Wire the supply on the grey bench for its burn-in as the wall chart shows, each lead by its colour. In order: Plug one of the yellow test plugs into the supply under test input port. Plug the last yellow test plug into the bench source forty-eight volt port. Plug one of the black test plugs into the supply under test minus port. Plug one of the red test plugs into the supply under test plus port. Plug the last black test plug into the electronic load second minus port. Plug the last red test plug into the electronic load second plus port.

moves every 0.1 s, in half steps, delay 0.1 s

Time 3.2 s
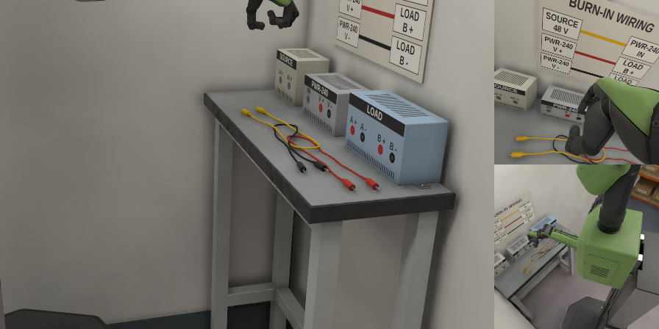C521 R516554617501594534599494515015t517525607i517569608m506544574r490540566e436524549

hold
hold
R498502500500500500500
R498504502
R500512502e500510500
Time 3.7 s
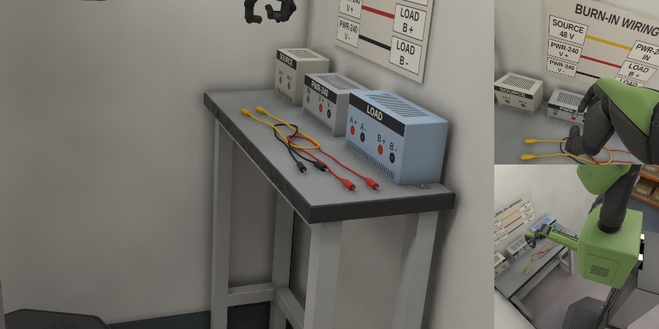C521 R515554618500594534599494516016t517525607i517569608m506544574r490540566e436524550

R500522500e500524500
R500532498e500536500
R500542498e500540500
R500552500e498542500
R500552502e498542500
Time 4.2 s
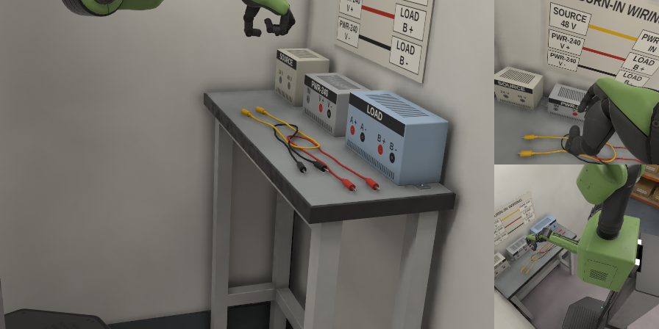C521 R515564618500594534599494516016t517525607i517569608m506544574r490540566e436533550

R500544502e500542500
R500540500e500542500
R500540500e500542500
R500542500e500542500
R500542500e500542500
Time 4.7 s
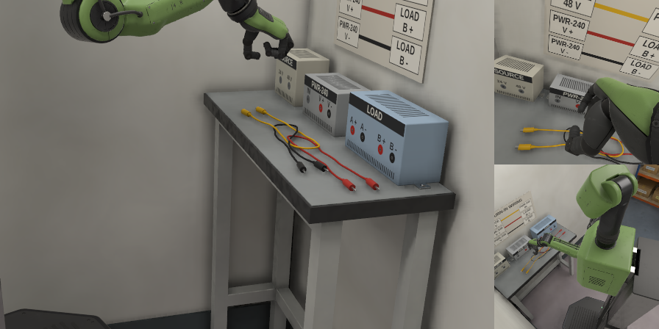C521 R515574619500594534599494516016t517525607i517569608m506544574r490540566e436542550

R500542500e500542500
R500542500e500542500
R500542500e500542500
R500542500e500542500
R498542500e500542500
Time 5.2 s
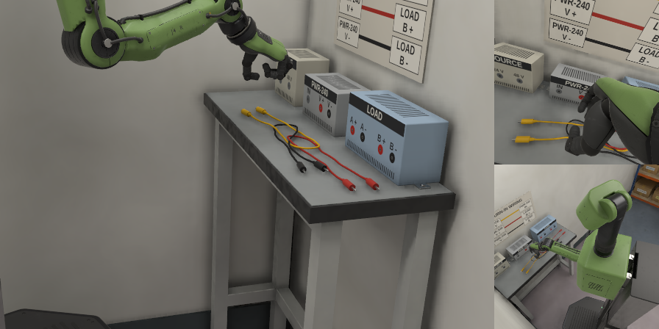C521 R515586618500594534599494516016t517525607i517569608m506544574r490540566e436553550

R498540500e500542500
R500540500e500542500
R500540502e500542500
R500538502e502542502
R500528500e502540502
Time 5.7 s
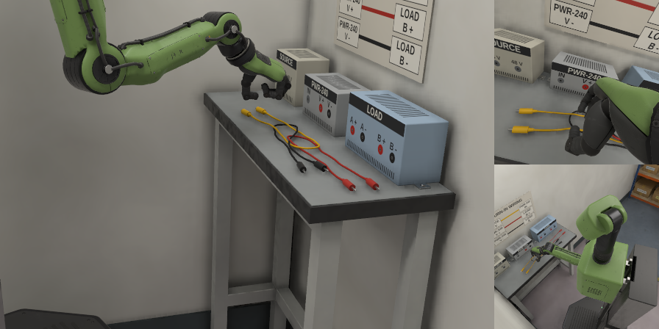C521 R515597619500594534599494516016t517525607i517569608m506544574r490540566e436565550

R500516500e502526500
hold
hold
hold
B500500509
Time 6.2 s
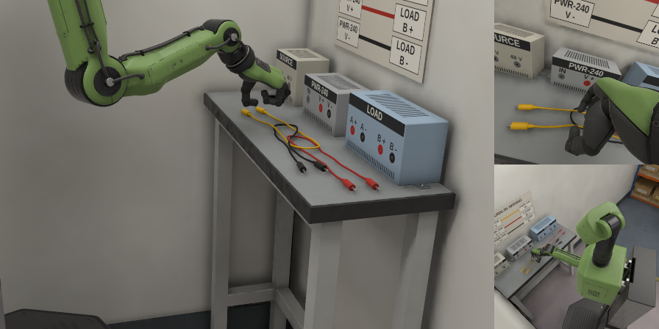C521 R515600619500594534599494516016t517525607i517569608m506544574r490540566e436570550

B500500525
B500500543
R500500504 B500500552
B500500550
B500500537
